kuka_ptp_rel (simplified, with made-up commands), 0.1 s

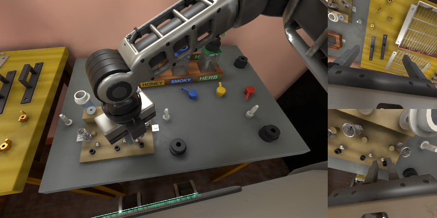R joints 99 7 -106 116 91 -72 81, 280 28 847, 0 0 -100, 45 -89 0, 23. L joints -24 127 36 89 123 -97 20, 412 372 1106, 0 0 -100, 0 100 0, 110. Torso joints 349. Base. Head -11 56. Camera 110 -14 1210, 55 -11 -83, -20 -98 0

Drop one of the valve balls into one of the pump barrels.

R: PTP_REL {A1 -0.39, A2 -0.09, A3 -0.41, A4 -0.18, A5 -0.51, A6 0.26, A7 0.01}
